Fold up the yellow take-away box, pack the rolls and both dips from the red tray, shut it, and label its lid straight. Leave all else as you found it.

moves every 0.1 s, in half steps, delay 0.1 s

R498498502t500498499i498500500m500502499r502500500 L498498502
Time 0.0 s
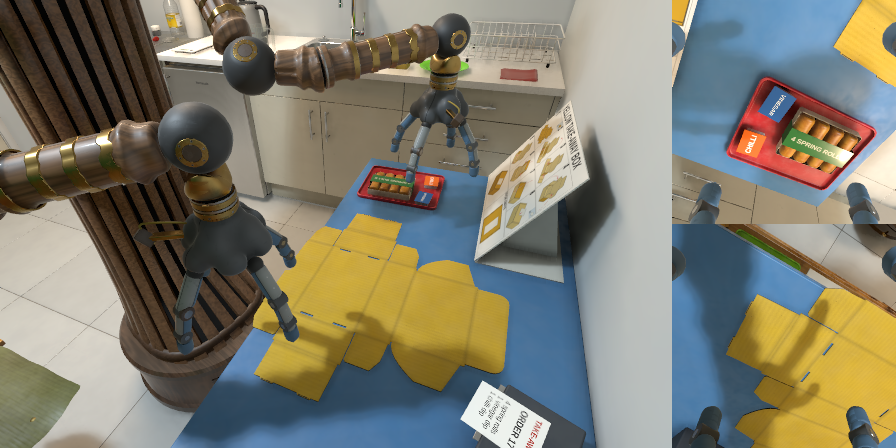C537 R459612351500600500563500578195t500390679i609500679m500609679r391500679e355549344 L559609461500600500438500422195t500610679i610500679m500390679r390500679e456545446

Ri492500502r508500502
Ri484500504r516500504
Ri484500504r516500504
Ri484500503r516500503
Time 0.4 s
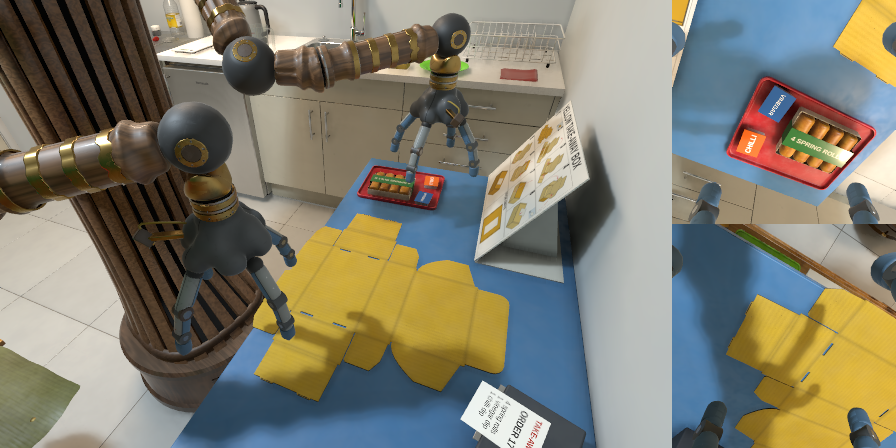C537 R459611351500600500563500578195t500389678i595500682m500611678r405500682e355549344 L559609460500600500438500422195t500610679i610500679m500390679r390500679e456545446

Ri484500502r516500502
Ri484500502r516500502
Ri484500501r516500501
Ri484500500r516500500
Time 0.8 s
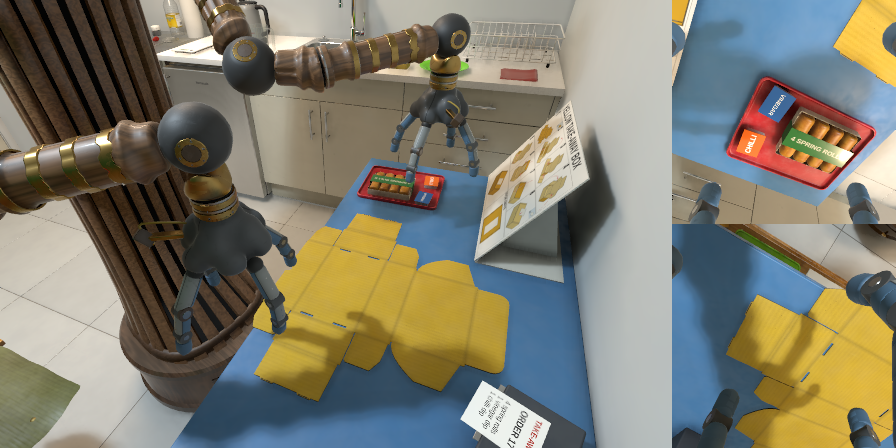C537 R459612351500600500563500578195t500389678i578500685m500611678r422500685e355549344 L559609460500600500438500422195t500610679i610500679m500390679r390500679e456545446

Ri484500500r516500500
Ri484500499r516500499
Rt500499500i486500498r516500498
Rt500498500r516500498
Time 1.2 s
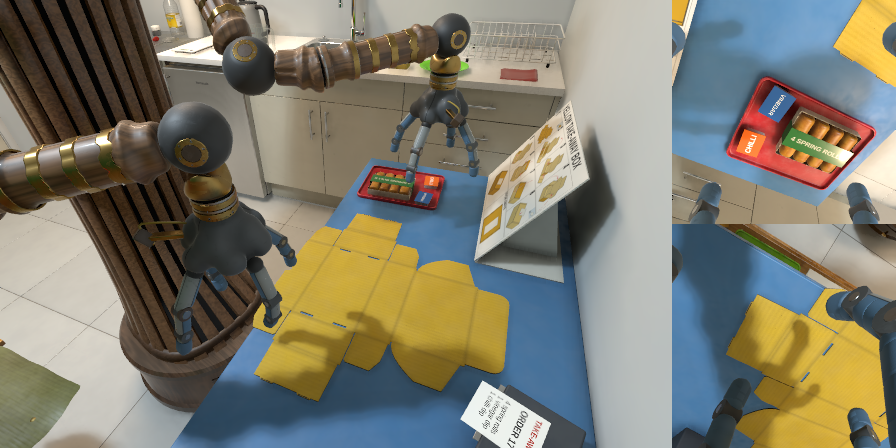C537 R459612351500600500563500578195t500388678i556500684m500611678r444500684e355549344 L559609460500600500438500422195t500610679i610500679m500390679r390500679e456545446

Rt500497500i493500498r515500497
Rt500497499i494500497r515500496
Rt500498499r515500495
R498496504t500498499i496500497r515500495
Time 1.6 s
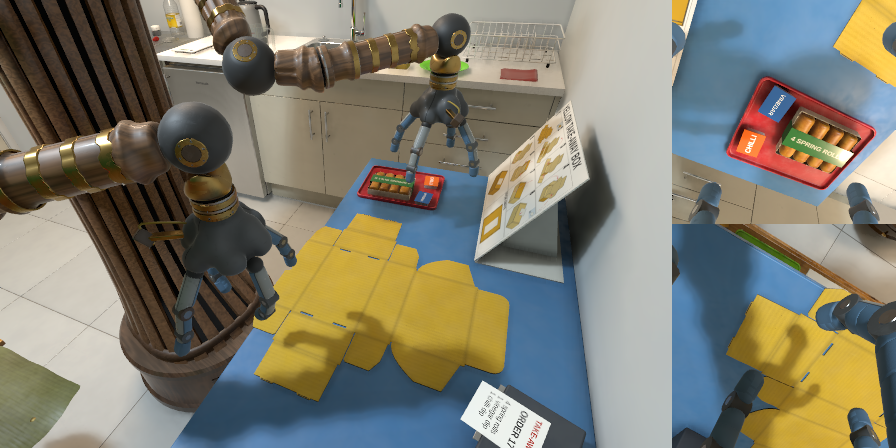C537 R459612351500600500563500578195t500385677i548500681m500611678r463500679e355549344 L559609460500600500438500422195t500610679i610500679m500390679r390500679e456545446

Ri497500498r514500494
Rt500498500i498500499r514500494
Rt500499500r513500493
Rr513500493
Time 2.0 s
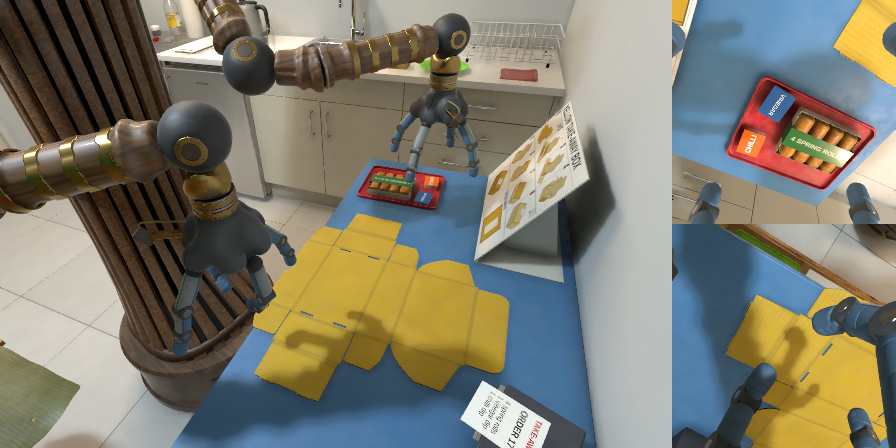C537 R459611352500600500563500578195t500382677i545500679m500611678r479500673e355549344 L559609460500600500438500422195t500610679i610500679m500390679r390500679e456545446

R496498500500502500500r513500492 Lt500497500i497500500m500503500r504500500
R486498493506512502500r512500492 Lt500491500i491500500m500509500r509500500
R475496486512520507500r512500491 Lt500488500i488500500m500512500r512500500
R465496482515526509500r511500491 Lt500490500i489500500m500511500r511500500
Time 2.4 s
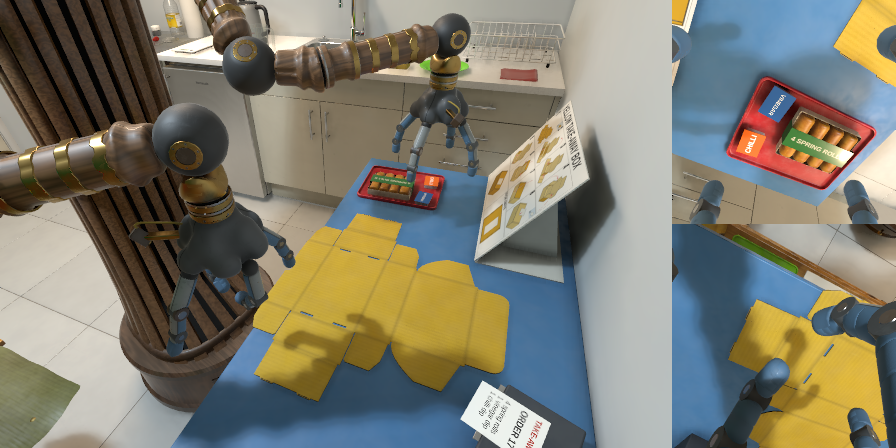C537 R457611350499600503567498574195t500382677i545500679m500611678r494500663e354549344 L559609461500600500438500422186t500603679i603500679m500397679r397500679e456545446

R461496477517530509500r511500490 Lt500493500i489500500m500511500r511500500
R461496477517530509500r510500490 Lt500495500i489500500m500511500r511500500
R461496477517530509500r510500489e485490489 Lt500495500i489500500m500511500r511500500
R461496477517530509500r509500489e482476475 Lt500494500i489500500m500511500r511500500
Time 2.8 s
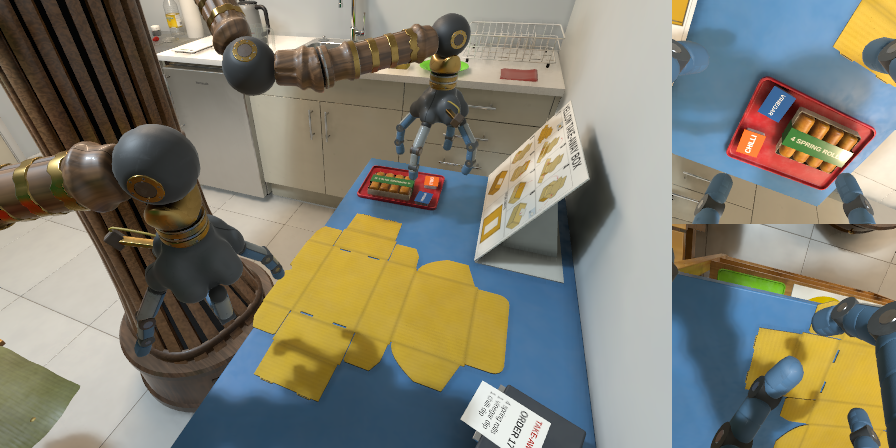C537 R449611346494598517582495557195t500382677i545500679m500611678r508500651e350552345 L559609460500600500438500422161t500593679i588500679m500412679r412500679e456545446

R462494475517530509500r508500489e480472473 Lt500492500i489500500m500511500r511500500
R461496477519530509500r508500488e479476477 Lt500492500i489500500m500511500r511500500
R461496477519530509500r507500488e477476476 Lt500491500i489500500m500512500r512500500
R459496477517530509500r507500488e477478480 Lt500491500i488500500m500512500r512500500
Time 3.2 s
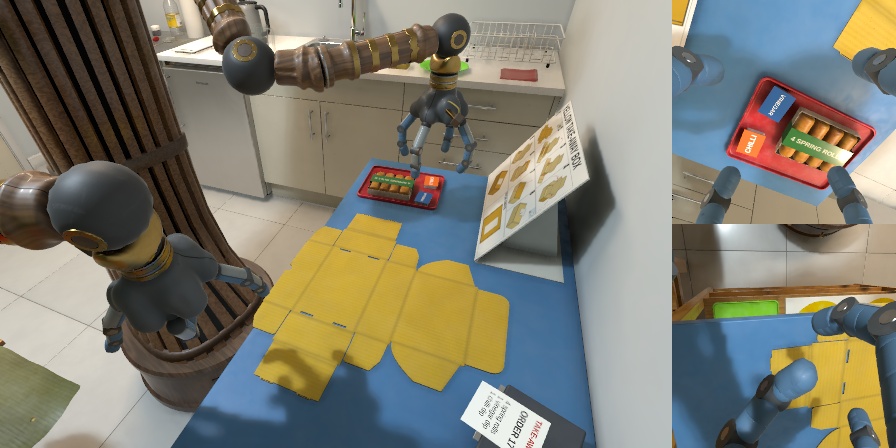C537 R441610341494594532593494535195t500382677i545500679m500611678r518500637e344547341 L559609460500600500438500422138t500583679i575500679m500425679r426500679e456545446

R461494477517530509500r506500488e479490491 Lt500491500i488500500m500512500r512500500
R461496479517530509500r505500488e482500499 Lt500491500i488500500m500512500r512500500
R461496479519530509500r503500490e480492493 Lt500490500i488500500m500512500r512500500
R461496477519530509500r502500492e477482486 Lt500488500i488500500m500512500r512500500
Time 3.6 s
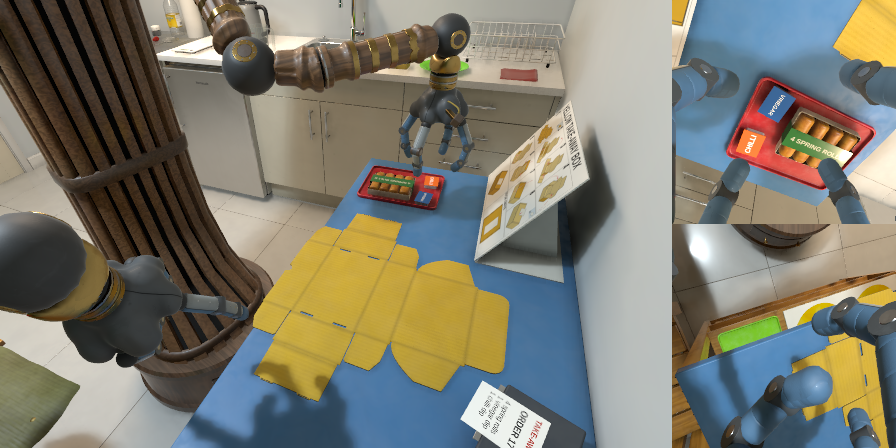C537 R432609336496589546599498512195t500382677i545500679m500611678r525500622e337545339 L559609460500600500438500422111t500571679i560500679m500440679r440500679e456545446

R459496477517530511500r500500494 Lt500488500i487500500m500513500r513500500
R459496479517530511500r500500495 Lt500488500i487500500m500512500r512500500
R461496481517530509500 Lt500487500i494500500m500506500r506500500
R459496479517530509500e476492496 Lt500487500i495500500m500505500r504500500
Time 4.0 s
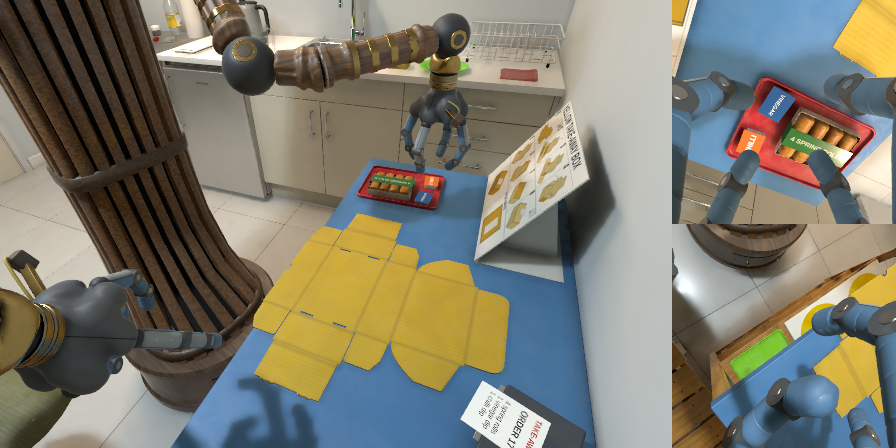C537 R424608331502581558599505489195t500382677i545500679m500611678r526500614e330545338 L559609460500600500438500422081t500555679i545500679m500455679r455500679e456545446

R459496479517530509500e473482488 Lt500498499i497500499m500503499r503500499
R459496477517530509500e474490494 Lt500493498i487500496m500513496r513500496
R459498479517530509500 Lt500496500i499500500m500501500r501500500
R461496481517530509500
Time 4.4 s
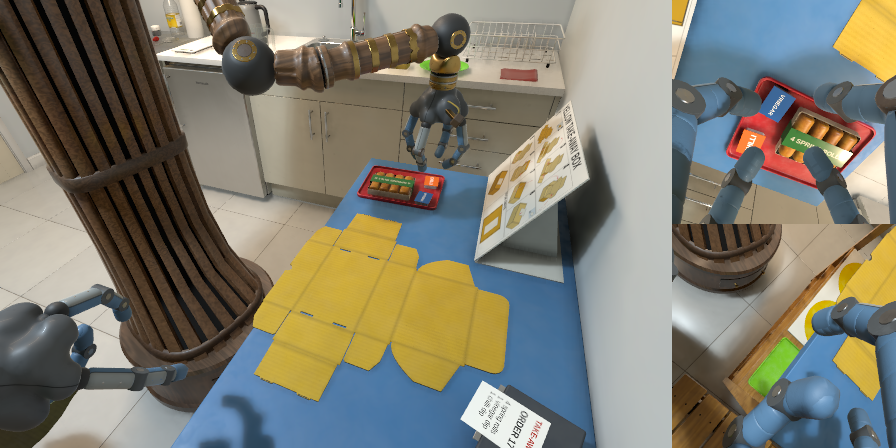C537 R415608326512573567593515467195t500382677i545500679m500611678r526500613e322543338 L559609460500600500438500422062t500545678i537500677m500463677r463500677e456545446

R461496481517530509500 Lt500499500i501500500m500499500r499500500
R459496479517528509500 Lt500499500i503500500m500497500r498500500
R461496481517528509500 Lt500499500
R467496486516526507500
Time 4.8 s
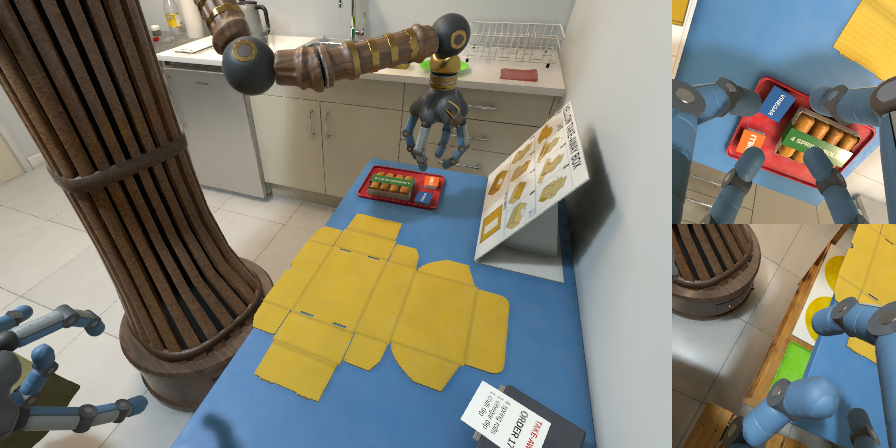C537 R406607321524564573581528448195t500382677i545500679m500611678r526500613e315547342 L559609460500600500438500422064t500542679i541500678m500459678r460500678e456545446

R473498488512520507500 Li501500501m500499501
R484498495506510504500 Lr499500501
hold
hold
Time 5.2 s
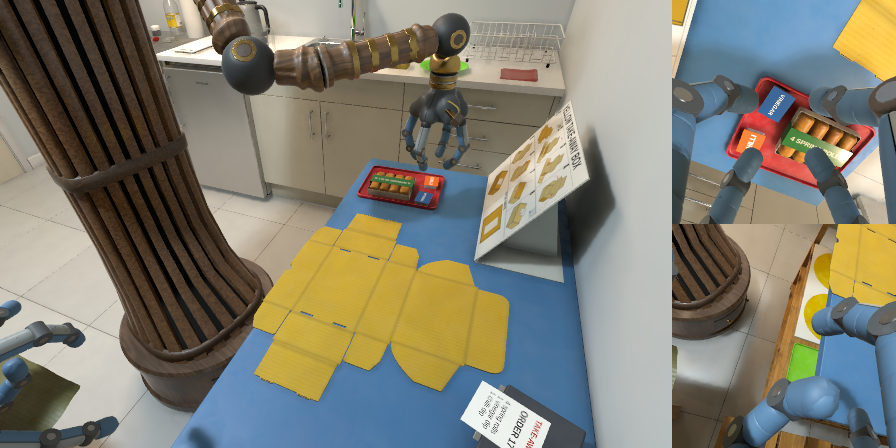C537 R403607319530561574574534442195t500382677i545500679m500611678r526500613e312548344 L559609460500600500438500422065t500542679i542500679m500458679r458500679e456545446

hold
hold
hold
L498498506
hold
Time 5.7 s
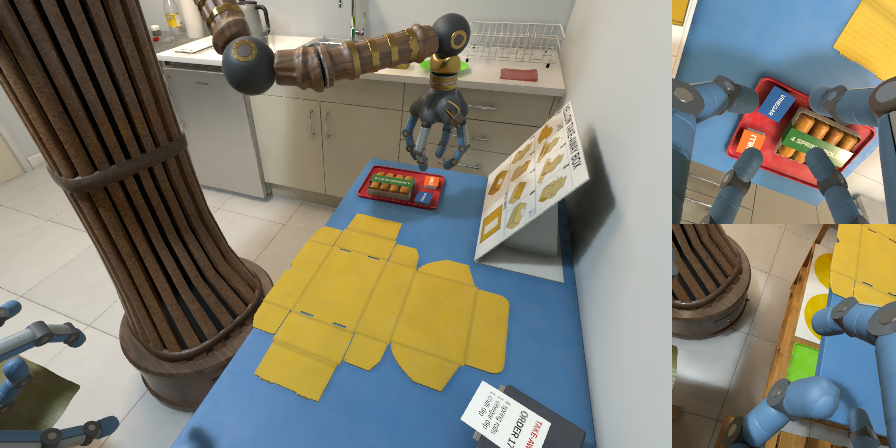C537 R403607319529561574575534443195t500382677i545500679m500611678r526500613e312548344 L559609460500600500437500422065t500542679i542500679m500458679r458500679e456545446

hold
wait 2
L502498502
L504496502500502498500
L506496504500504498500
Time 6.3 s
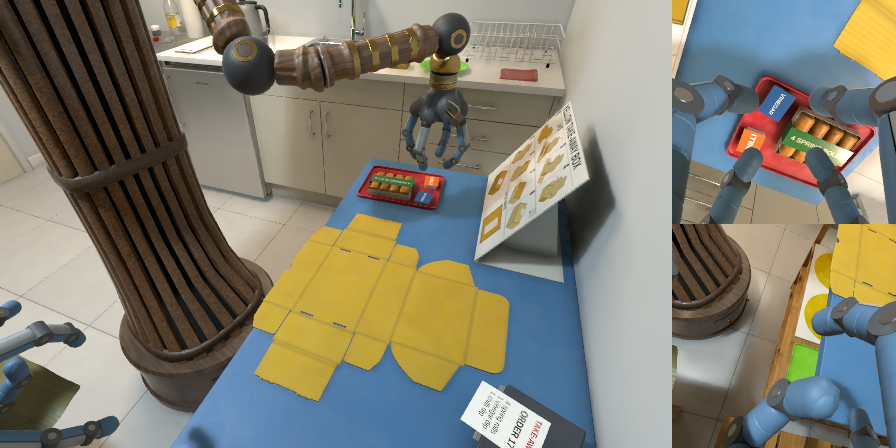C537 R403607319529561574575534443195t500382677i545500679m500611678r526500613e312548344 L559609461500600500437500422065t500542679i542500679m500458679r458500679e456545446

L508494505500506498500e507506511
L512492505502508496500e507510514
L514492505502510496500e507508514
L516492505502512496500e509508515
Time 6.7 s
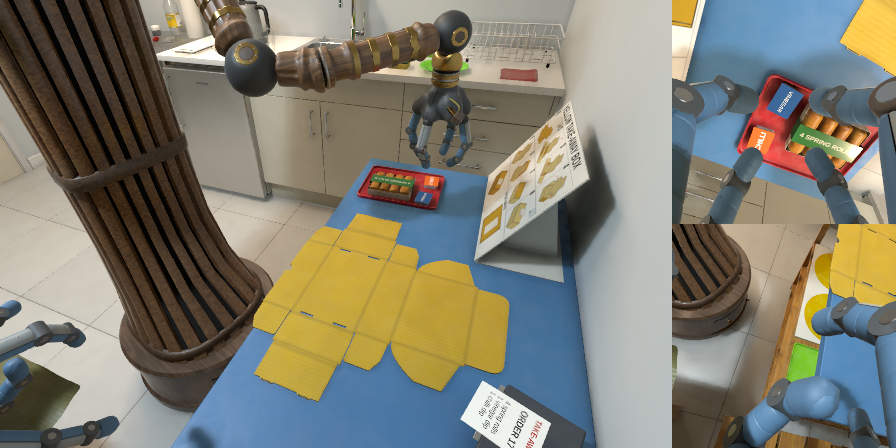C537 R403607319529561574575534443195t500382677i545500679m500611678r526500613e312548344 L562607461503600502433503425065t500542679i542500679m500458679r458500679e457547447

L516492505502514496500e509512517
Re505494492 L516490503504514494500e507514516
L516490503504516494500e507514518
L516492503504518494500e509514523
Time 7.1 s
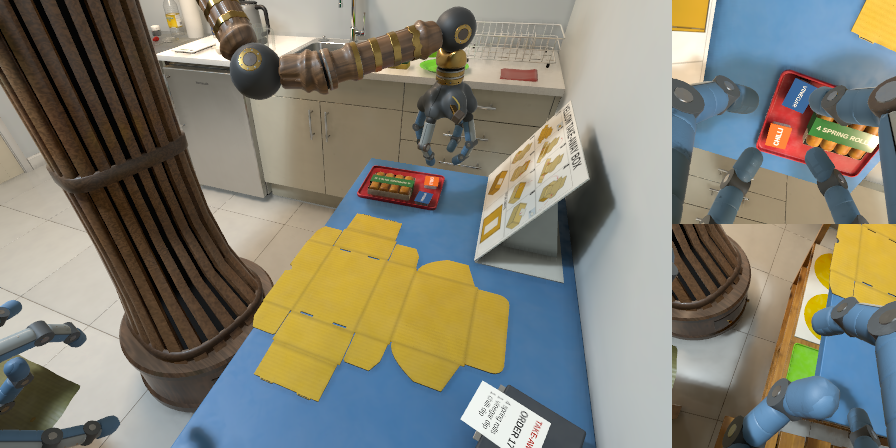C537 R403607319529561574575534443195t500382677i545500679m500611678r526500613e312547343 L565605461506600504426507433065t500542679i542500679m500458679r458500679e458550451

L516492501504520494500e508516525
L514494499506522496500e508518527
L512498497506524496500e508520529
L510500495506526496500e506518528
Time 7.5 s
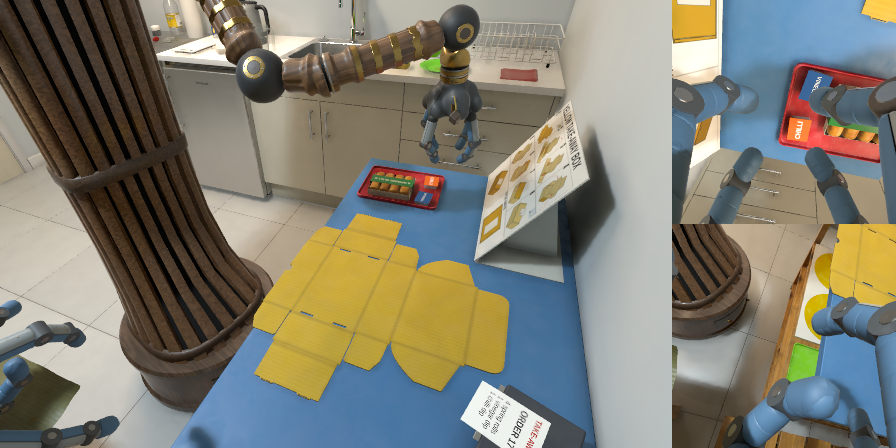C537 R403607319529561574575534443195t500382677i545500679m500611678r526500613e312547343 L569604461510599508417513446065t500542679i542500679m500458679r458500679e459553456

L507502490506526496500e504518530
L503504486504528496500e504520530
L501504484504528498500e506520532
L499506480504528498500e508518533
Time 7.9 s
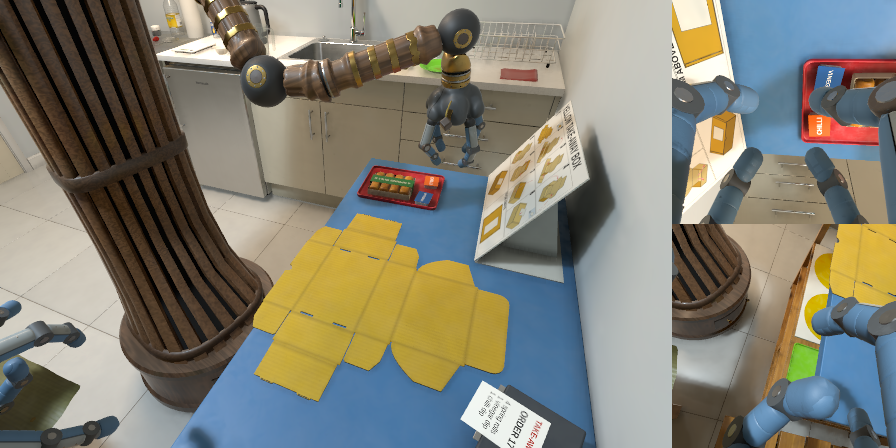C537 R403607319529561574575534443195t500382677i545500679m500611678r526500613e312547343 L570605458514598510408517465065t500542679i542500679m500458679r458500679e459558463

L498510476502528500500e506516530
L494514472500526500500e506516530
L488514465500526500500e506516530
L485512461498528502500e506512530
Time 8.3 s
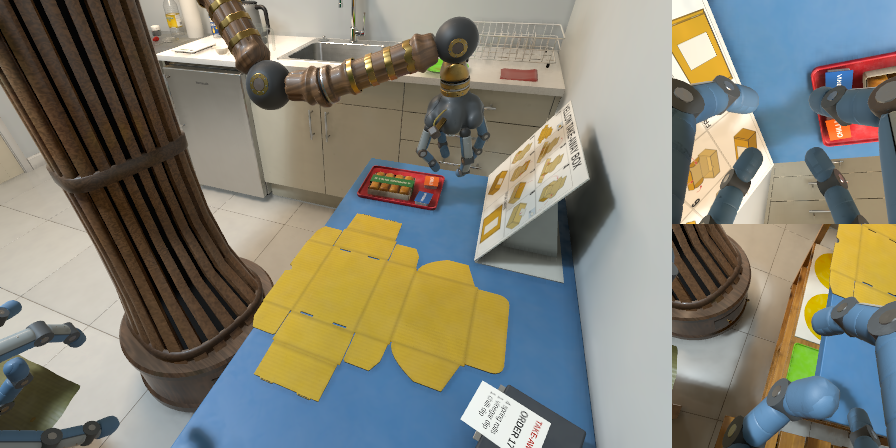C537 R403607319529561574575534443195t500382677i545500679m500611678r526500613e312547343 L570607451516598509403518485065t500542679i542500679m500458679r458500679e460563470

L481514455496528502500e506510528
L479510447494528502500e508508525
L476506436492528503500e511506521
L475496424490530503500e513500515
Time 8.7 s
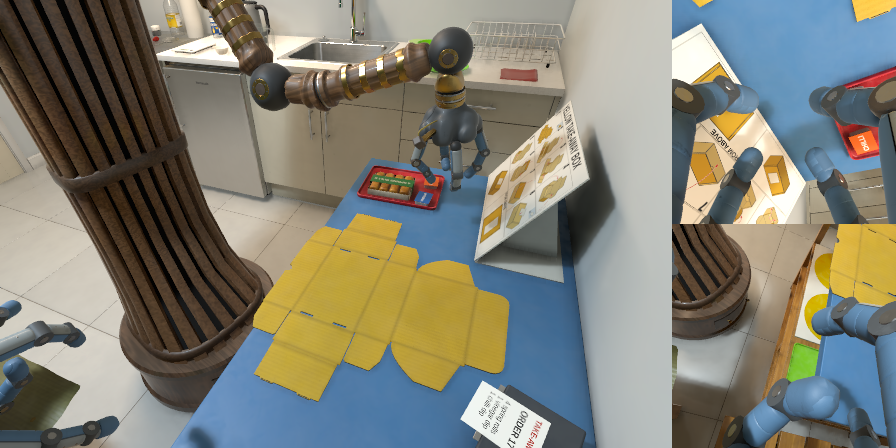C537 R403607319529561574575534443195t500382677i545500679m500611678r526500613e312547343 L565610439516599504402516506065t500542679i542500679m500458679r458500679e460566477

L474486414488532501500e515494509
L474474404486534499500e518490503
L473462396484536497500e524486500
L467454390484536497500e528482496
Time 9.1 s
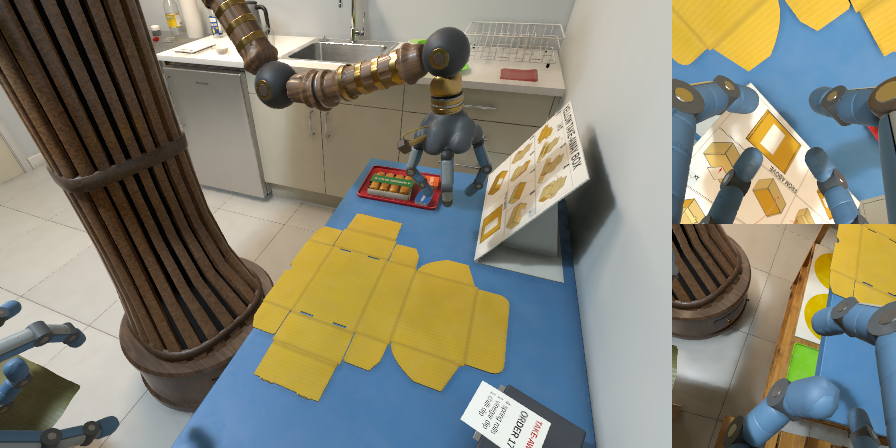C537 R403607319529561574575534443195t500382677i545500679m500611678r526500613e312547343 L559607419516598493406517529065t500542679i542500679m500458679r458500679e463566479

L463448389484536497500e530478494
L459450393484536499500e531476492
L453452399486538499500e531474492
L444458408488538499500e530476496
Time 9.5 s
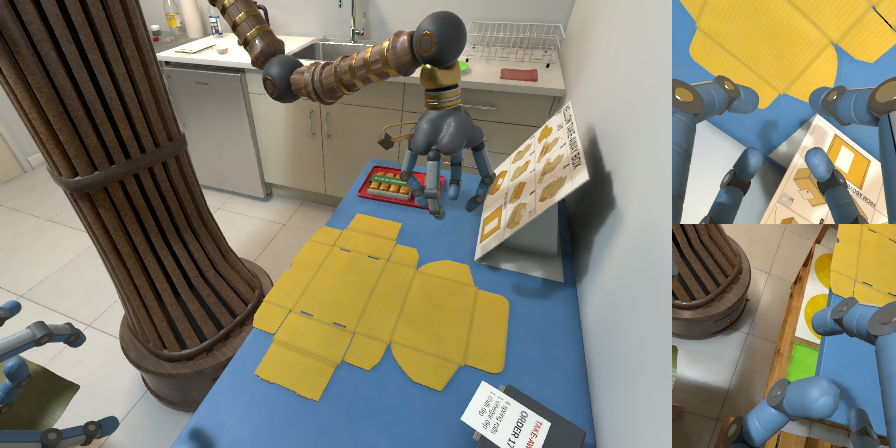C537 R403607319529561574575534443195t500382677i545500679m500611678r526500613e312547343 L550597394514597479417523552065t500542679i542500679m500458679r458500679e468562479

L439464418488536501500e530476498
L436470430490534503500e528476498
L434476438492534503500e528476498
L429484445494534504500e528478500
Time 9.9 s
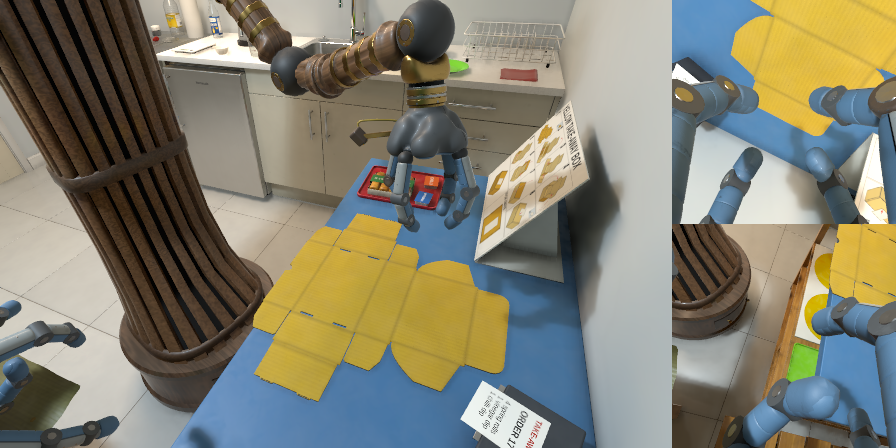C537 R403607319529561574575534443195t500382677i545500679m500611678r526500613e312547343 L536591376507595471434526570065t500542679i542500679m500458679r458500679e474558478

L429492457496532504500e528478502
L430496465498530506500e528476502
L431502475499528508500e526476500
L433506484501526508500e526478502
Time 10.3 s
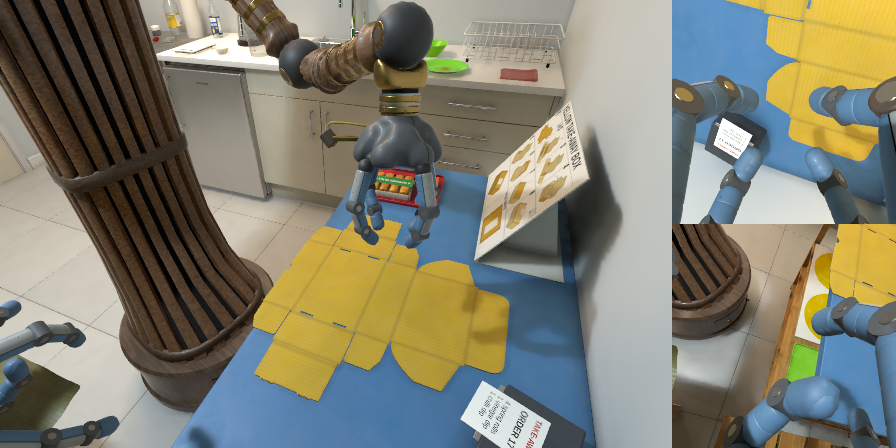C537 R403607319529561574575534443195t500382677i545500679m500611678r526500613e312547343 L520591367497595470451525584065t500542679i542500679m500458679r458500679e479554480

L434512492501526508500e524480502
L438514498503524508500e524480504
L442518504503522508500e522480501
L447520511505520508500e520480503
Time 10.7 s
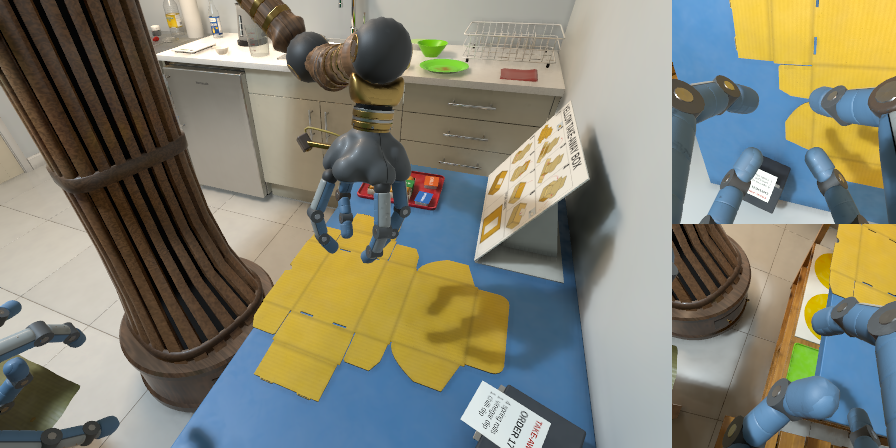C537 R403607319529561574575534443195t500382677i545500679m500611678r526500613e312547343 L505595365487596474467520592065t500542679i542500679m500458679r458500679e484551481

L449520515505520510500e520480503
L453522519505518510500e518482503
L459522521505516508500e516484503
L460522523507514509500e516484501
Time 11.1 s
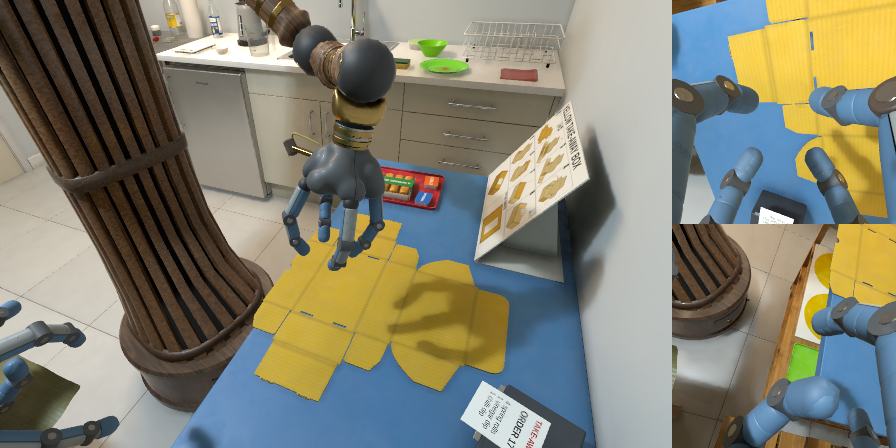C537 R403607319529561574575534443195t500382677i545500679m500611678r526500613e312547343 L494601369477596481479514597065t500542679i542500679m500458679r458500679e487548484

L464522526507512509500e514484501
L468520526507510509500e512486501
L472520526507510509500e510488501
L476520527506508506500e510490501
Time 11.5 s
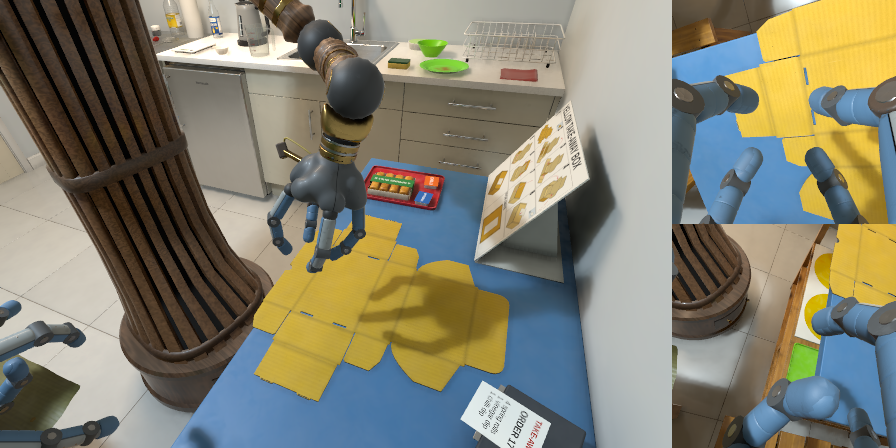C537 R403607319529561574575534443195t500382677i545500679m500611678r526500613e312547343 L486606374471595489487507599065t500542679i542500679m500458679r458500679e490546485

L478516525506508506500e510488501
L480514523506506506500e508488497
L485512519504504504500e506492496
L489510517504504504500e504494496
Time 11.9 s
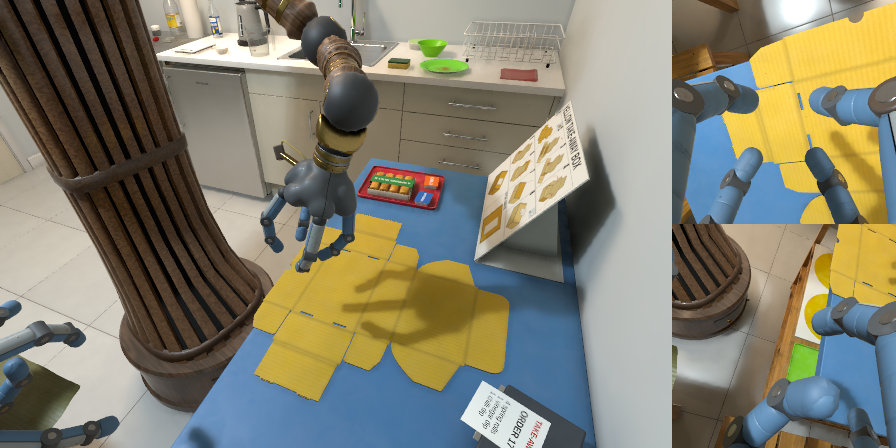C537 R403607319529561574575534443195t500382677i545500679m500611678r526500613e312547343 L481610379466594494492503600065t500542679i542500679m500458679r458500679e492544487

L491506515e502494494
L493504512502502502500e502494494
L495502508502502502500
L498500506
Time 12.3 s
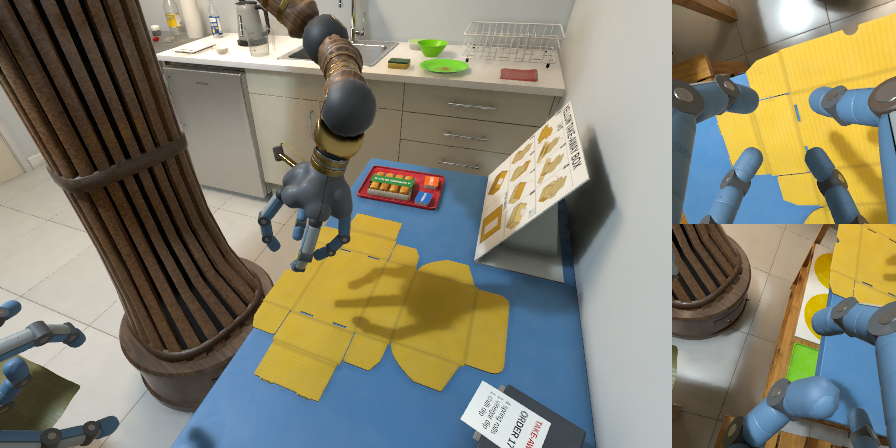C537 R403607319529561574575534443195t500382677i545500679m500611678r526500613e312547343 L479612381464593497494501600065t500542679i542500679m500458679r458500679e493544488

hold
hold
hold
B504504507
B511514521
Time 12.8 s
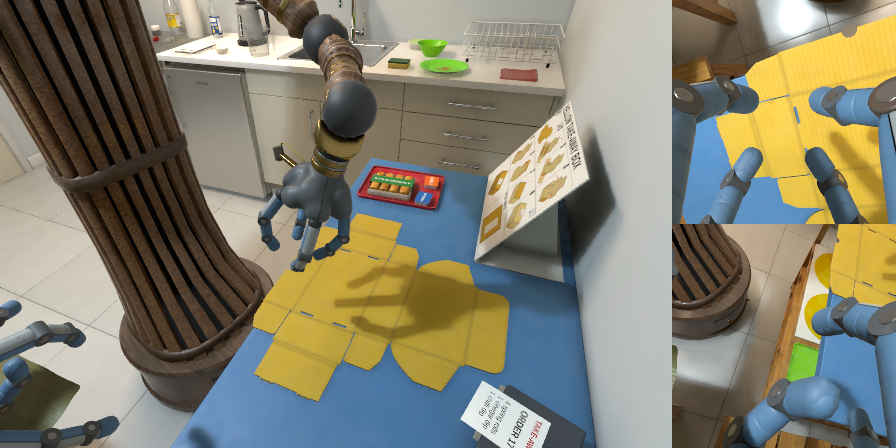C537 R404607319529561574575534443195t500382677i545500679m500611678r526500613e313547343 L480611382464593497493500600065t500542679i542500679m500458679r458500679e494544489

R506498504500500500500 B520526538
B527535552
R511496509 B531540560
B531541559
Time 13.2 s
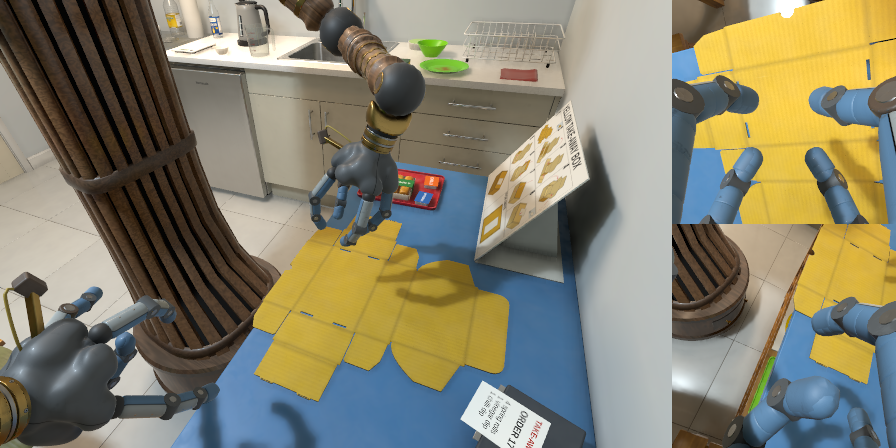C537 R439607330520560577581534453195t500382677i545500679m500611678r526500613e339547342 L507612402465593493481500598065t500542679i542500679m500458679r458500679e504543505

B527535551
B519525538
B510512521
hold
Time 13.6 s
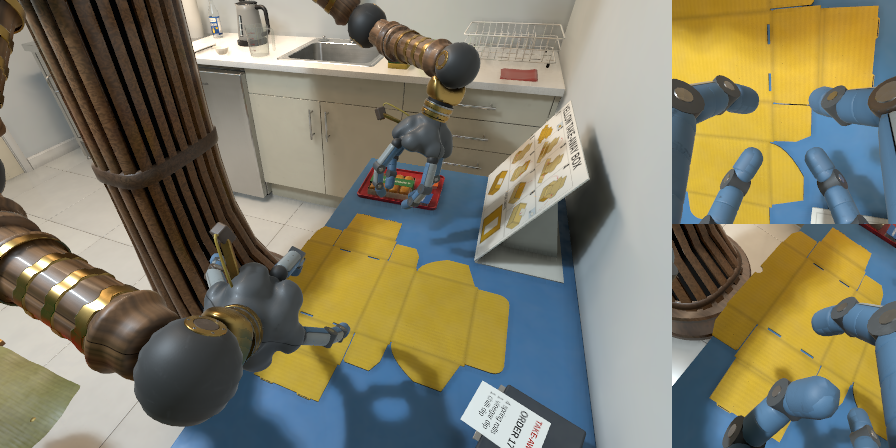C537 R477607349508561579587534465195t500382677i545500679m500611678r526500613e380547346 L535612429465593487468501595065t500542679i542500679m500458679r458500679e518544533

hold
hold
hold
hold
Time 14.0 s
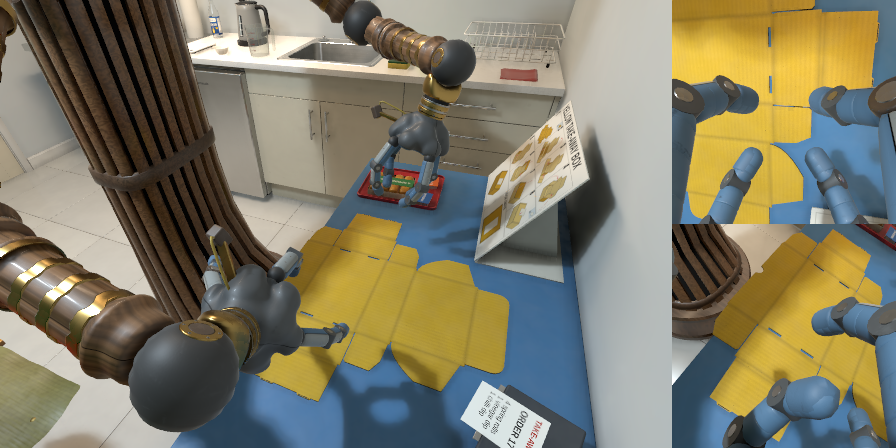C537 R475607347509560579587533465195t500382677i545500679m500611678r526500613e382547347 L532611427466593488468500595065t500542679i542500679m500458679r458500679e518544534

hold
hold
hold
hold
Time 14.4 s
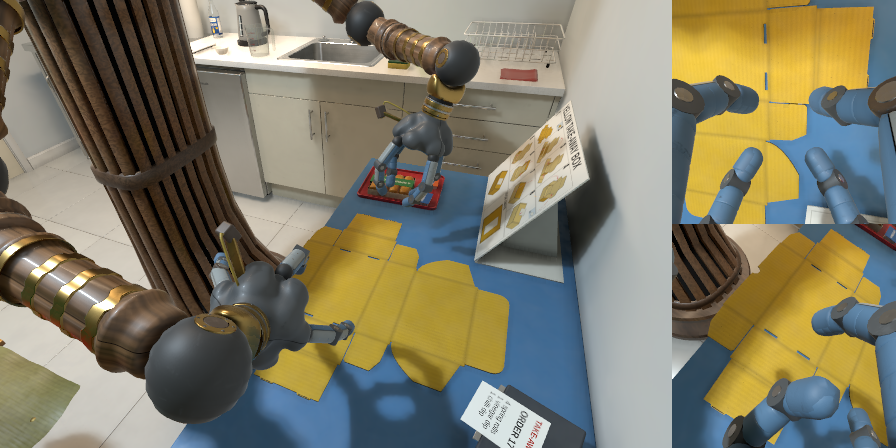C537 R477607348508561579587534465195t500382677i545500679m500611678r526500613e383547347 L534612429466593488467500595065t500542679i542500679m500458679r458500679e519544535

R498498502 L498498502
R500504504 L500504504
R502516504e510516499 L502518504e500516494
R500532504e508534499 L500534504e500534494
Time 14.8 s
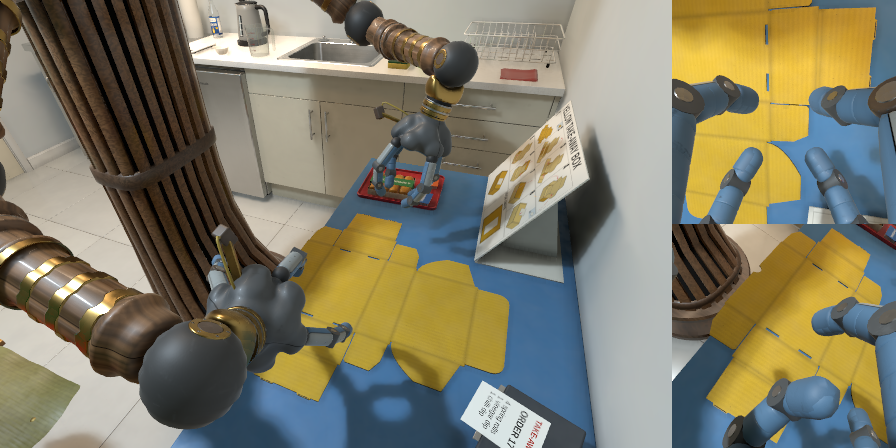C537 R476608348509560579587534465195t500382677i545500679m500611678r526500613e383547347 L534612428466593488467500595065t500542679i542500679m500458679r458500679e519544534

R500544504e508542499 L498546502e500542494
R498546502e510540499 L498546502e501542492
R498544502e510540499 L498544502e500540494
R498532502e506538496 L498532504e502538494
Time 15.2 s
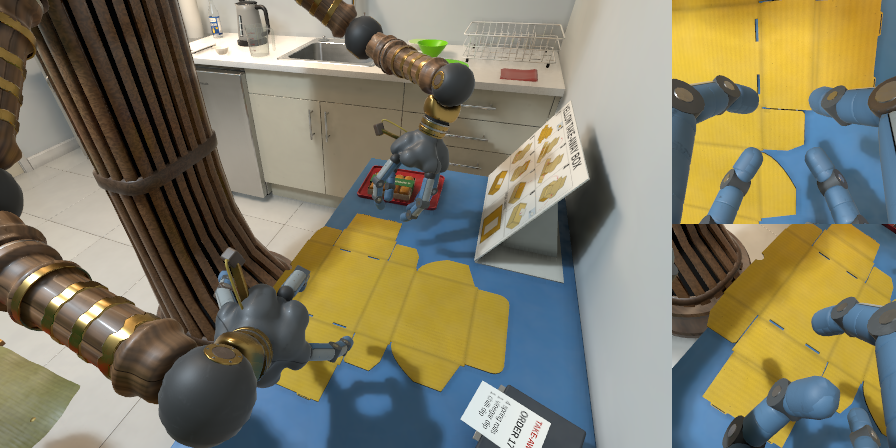C537 R477619348509560579587534465195t500382677i545500679m500611678r526500613e383558347 L534624428466593488467500595065t500542679i542500679m500458679r458500679e518555534

R498516504e504526496 L500516504e504526496
hold
hold
hold
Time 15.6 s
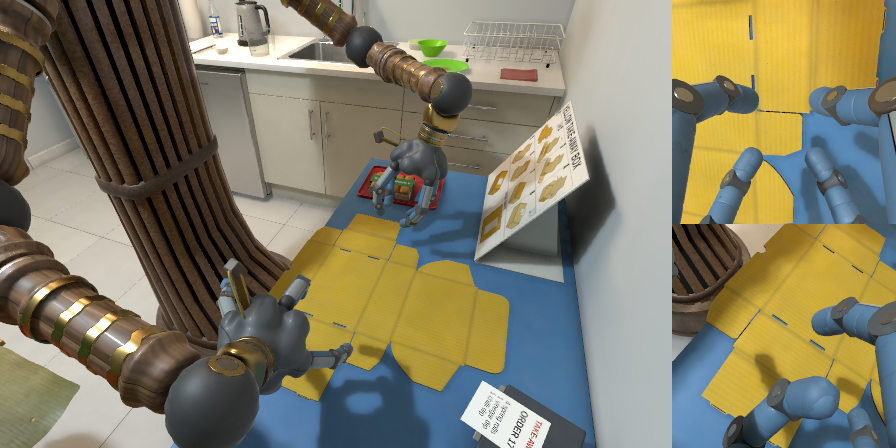C537 R476621348509561579587534465195t500382677i545500679m500611678r526500613e382562347 L534626428466593488467500595065t500542679i542500679m500458679r458500679e519558535

R500498502 L498500502
R500500502
R498524502 L496524502
R494556504 L492558503
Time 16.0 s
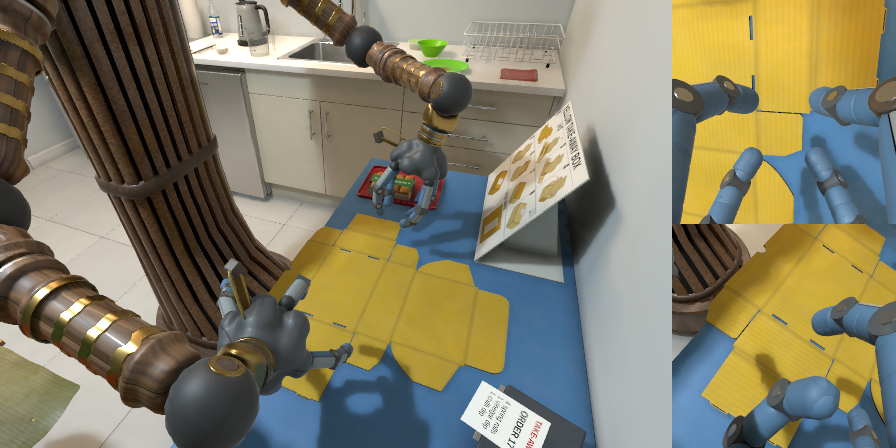C537 R477622348509561579587534465195t500382677i545500679m500611678r526500613e383562347 L534627428466593488467500595065t500542679i542500679m500458679r458500679e519558534

R494570504 L490572503
R496568502 L492568503
R496554502 L496554504
R496540504e520500501 L496540504e493506489
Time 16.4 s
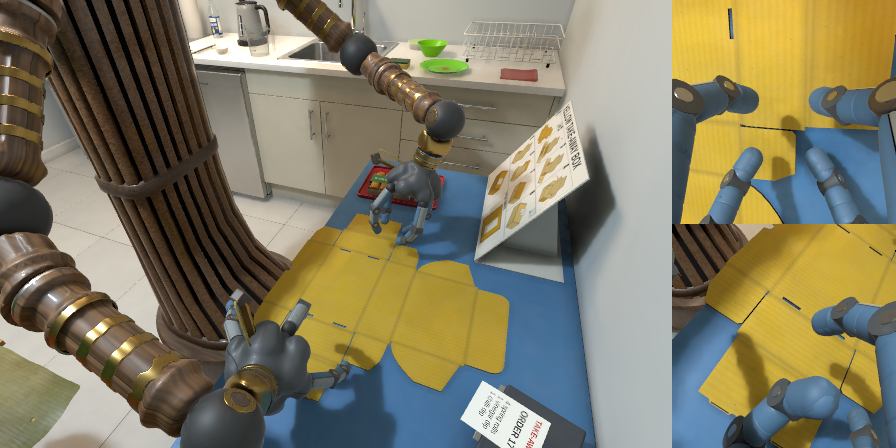C537 R476637347509560580587534465195t500382677i545500679m500611678r526500613e387565349 L532642429466593488468500595065t500542679i542500679m500458679r458500679e515563533

R498522504 L498522504e499500492
Le500498494
R498502504m495502500 Lr497500501
Rm492503499
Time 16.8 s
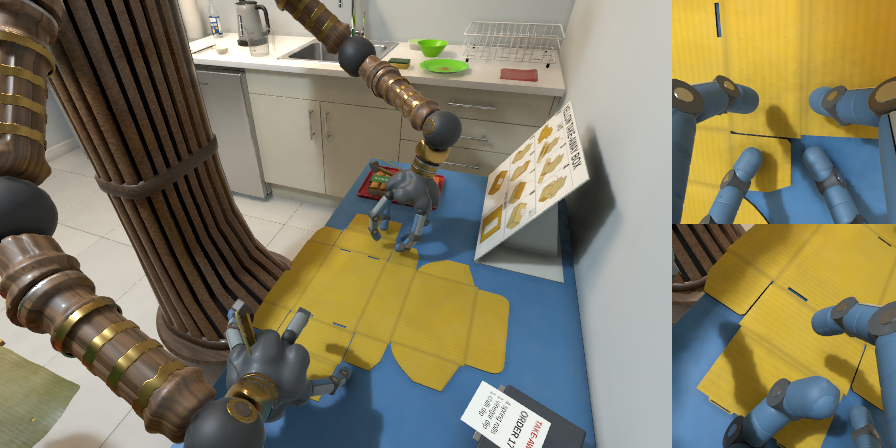C537 R475641348509560579588533465195t500382677i545500679m503610678r526500613e388565350 L532646429466593488467501595065t500542679i542500679m500458679r461500678e514564532

Rm490503499 L496502502r496500502
R489500507m490504498 L486500505r495500502
R477498513m490505498 L473498512r494500502
R467498516m490504498 L461498519500498502500
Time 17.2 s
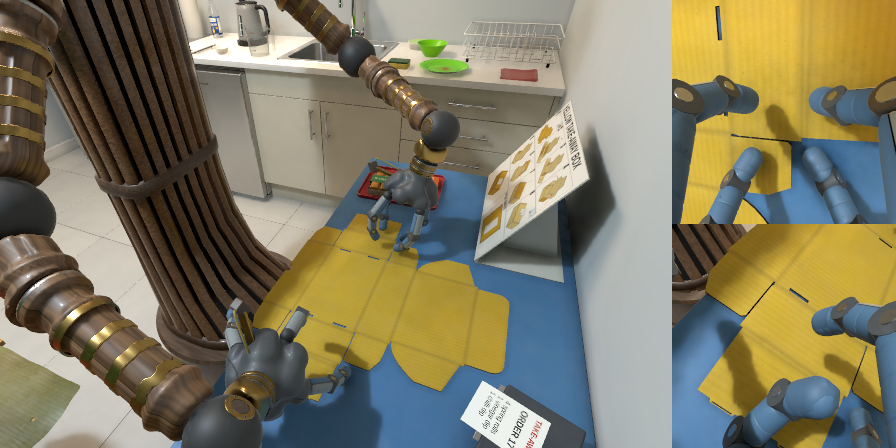C537 R474641348510561579588532465195t500382677i545500679m502614677r526500613e387566350 L531645429467593488467501595065t500542679i542500679m500458679r460499678e514564533

R461498517500498506500m490498500 L454500523r494501502
R459500517m491492502 L453500521500498502500
R459502519502498506500m492491503 L455500521500498502500r495502502e484518527
R473496514m493492503 L469480514500498500500e497504520
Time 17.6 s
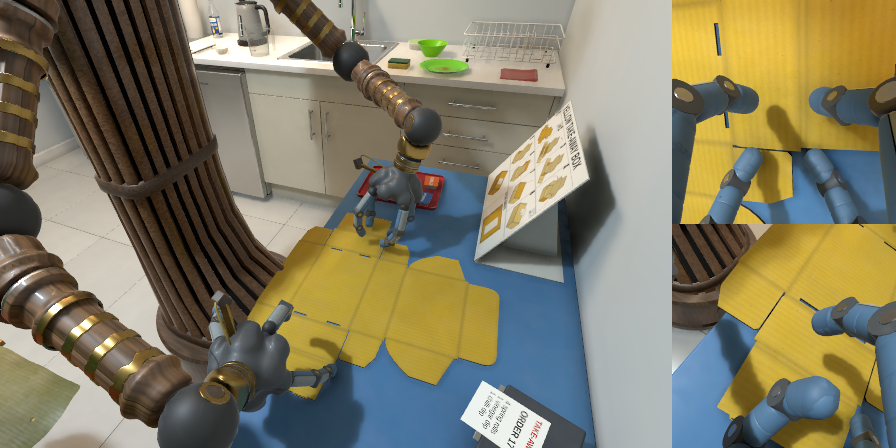C537 R467640351509562578589531465195t500382677i545500679m497617676r526500613e378569353 L522645433467593487466501594065t500542679i542500679m500458679r458499678e510569539

R492488505 L488450503
R504480500504498506500m494494502 L475444486499498492500r501501500
R510476499504498504500m496495501 L440462470499498478500r503500499
R512476495506500500500m497497501 L412482464500496470500r504499499
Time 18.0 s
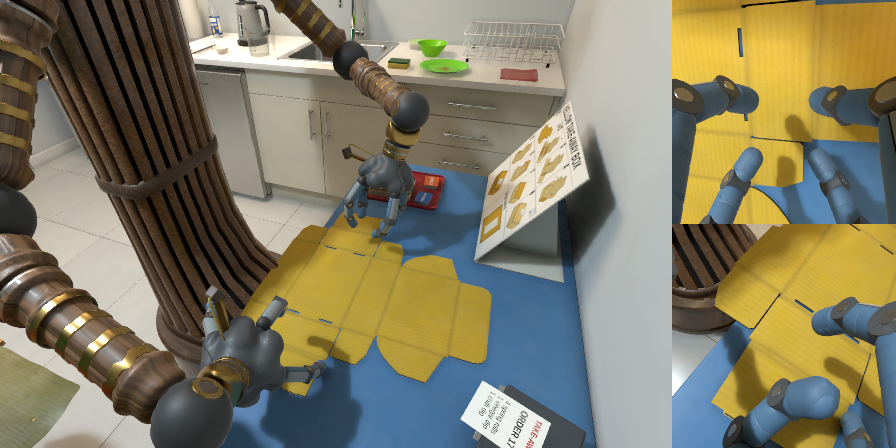C537 R466638352507561579588533467195t500382677i545500679m491610678r526500613e376569353 L516637432472595486465503593065t500542679i542500679m500458679r455501680e509570543

R515478491508502497500 L404492462498496468500
R515484491510502495500 L404498462498496468500e484514465
R515488491510502495500 L406500462500496468500e485508453
R516490493510502495500 L406502462498496468500e480510443
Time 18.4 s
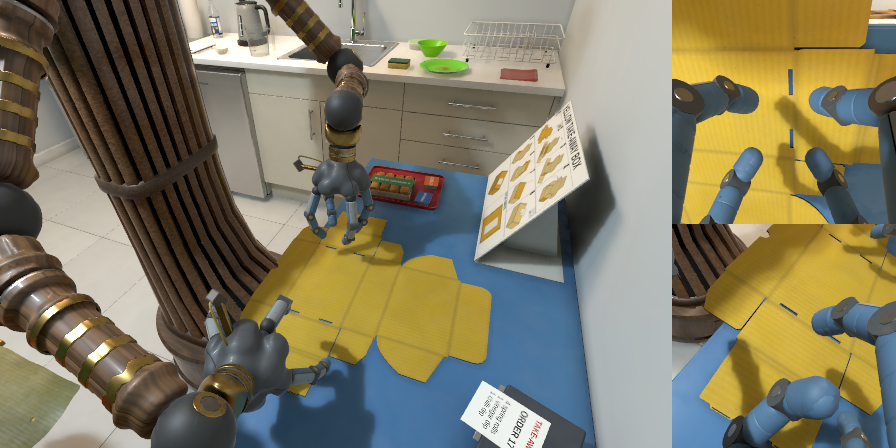C537 R469634349510554584589533468195t500382677i545500679m488608679r526500613e382567351 L494635422500599485464514592065t500542679i542500679m500458679r458500679e504574536

R514490493510502495500 L406502464498496468500
R511492493510502495500 L406500464498498468500
R510492495508500495500 L404500464498498468500
R508494497506500496500 L414502468498496472500
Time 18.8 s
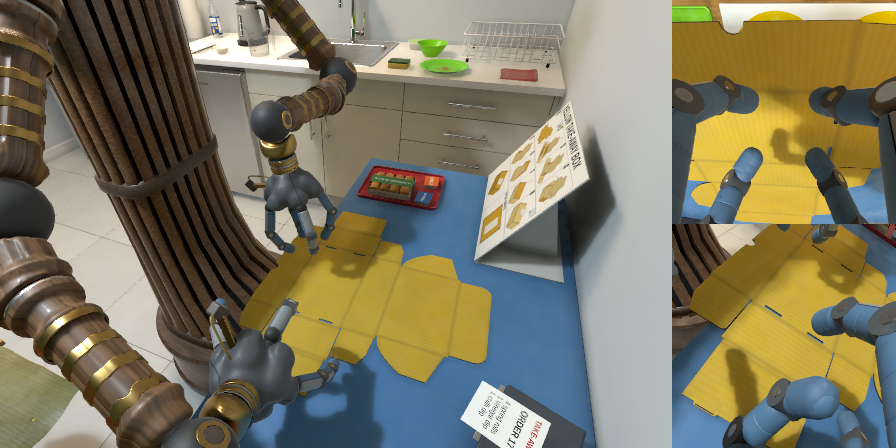C537 R472632347513548587590532470195t500382677i545500679m488608679r526500613e387566350 L477636414521597485465522591065t500542679i542500679m500458679r458500679e500576524

R506494498504500498500 L430500473500496476500e469500424
R504494498 L457500483499498484500
L482500495
hold
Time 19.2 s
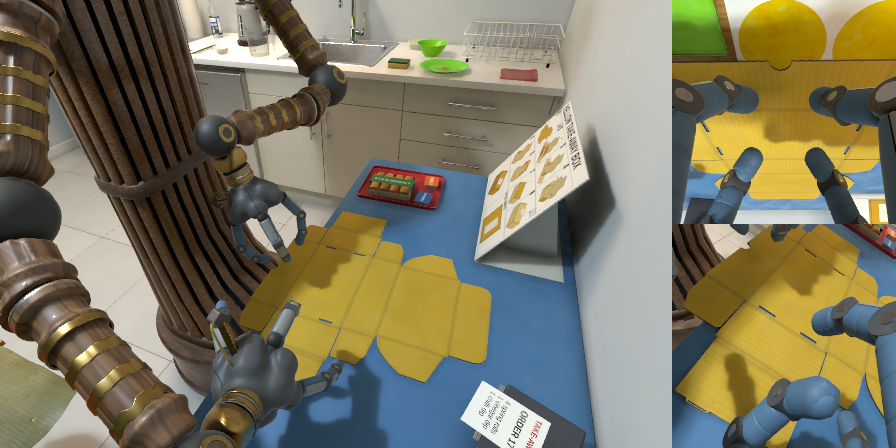C537 R474631346513545588590532471195t500382677i545500679m488608679r526500613e390565350 L465636408536592485467528590065t500542679i542500679m500458679r458500679e493577509

R500498506500502500500
R498498504
hold
hold
